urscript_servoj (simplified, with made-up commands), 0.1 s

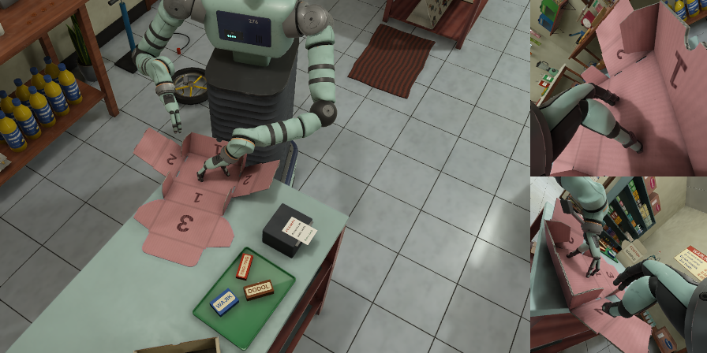R joints 10 35 -14 139 48 -76 36, 422 -154 917, 35 20 -91, 80 44 40, 35, tips 13 16 105, 18 63 106, 4 63 105. L joints 56 29 -52 85 79 -65 7, 515 -1 813, 1 -2 -100, -43 90 -2, 78, tips 12 6 105, 18 -86 105, 4 -85 104. Torso joints 237. Base. Camera 1463 382 2180, -58 -13 -80, -23 97 2
right: servoj([0.1690, 0.6116, -0.2375, 2.4227, 0.8449, -1.3182, 0.6227])
right: rq_move(146)
right: set_thumb([0.013, 0.016, 0.105])
right: set_index([0.018, 0.063, 0.106])
right: set_middle([0.004, 0.063, 0.105])
left: servoj([0.9727, 0.5053, -0.9142, 1.4838, 1.3772, -1.1281, 0.1240])
left: rq_move(7)
left: set_thumb([0.012, 0.006, 0.105])
left: set_index([0.018, -0.086, 0.105])
left: set_middle([0.004, -0.085, 0.104])
set_torso([0.237])
set_base([0.000, 0.000, 0.0000])

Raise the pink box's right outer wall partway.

right: servoj([0.1744, 0.6018, -0.2515, 2.4157, 0.8345, -1.3025, 0.6100])
right: rq_move(145)
right: set_thumb([0.013, 0.016, 0.104])
right: set_index([0.018, 0.064, 0.105])
left: servoj([0.9705, 0.4958, -0.9225, 1.4581, 1.3827, -1.1292, 0.1094])
left: rq_move(0)
left: set_thumb([0.012, 0.008, 0.104])
left: set_index([0.018, -0.087, 0.105])
left: set_middle([0.004, -0.088, 0.105])
set_base([0.000, 0.000, -0.0001])
